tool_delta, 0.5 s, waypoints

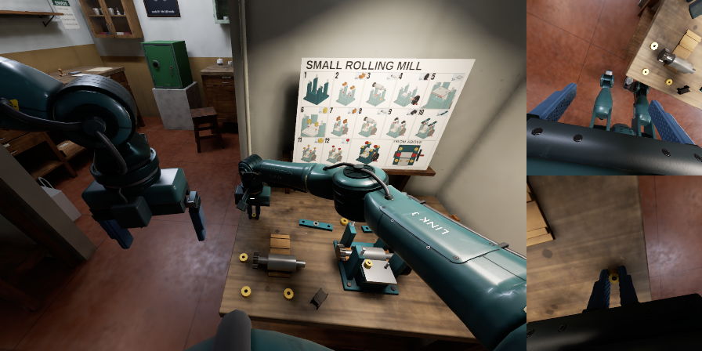R -32 537 460, 1 100 0, -100 1 8, 14. L -165 280 197, 0 100 0, 99 0 12, 110. Base. Camera 550, 0 61 79, 100 0 0

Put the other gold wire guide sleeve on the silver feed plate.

R511478421500500520486 L500500500 B500500500
